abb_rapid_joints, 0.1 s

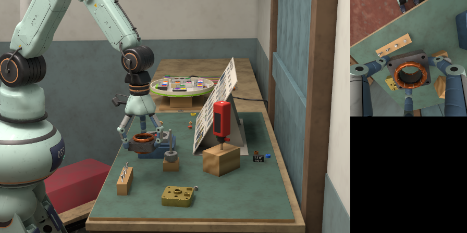R joints 25 24 113 3 38 -62, 404 -196 146, 1 -1 -100, 83 55 0, 85, tips 0 -53 146, 42 25 146, -42 25 146. Torso joints 306. Base. Camera 614 -1718 693, -7 95 -29, 100 6 -2
MoveAbsJ [25.4,23.8,112.8,3.4,37.6,-61.5], vmax, fine, tool0;
g_MoveTo 84.5;
Set_thumb [0.0,-52.8,146.3];
Set_index [42.1,25.2,146.2];
Set_middle [-42.1,24.8,146.3];
Set_torso [306.3];
Set_base [0.0,0.0,0.0];

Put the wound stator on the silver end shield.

MoveAbsJ [18.9,20.1,115.7,3.0,38.4,-56.8], vmax, fine, tool0;
g_MoveTo 69.9;
Set_thumb [0.0,-18.1,137.9];
Set_index [-0.8,0.1,127.5];
Set_middle [0.5,0.0,127.7];
Set_base [0.0,0.1,0.0];
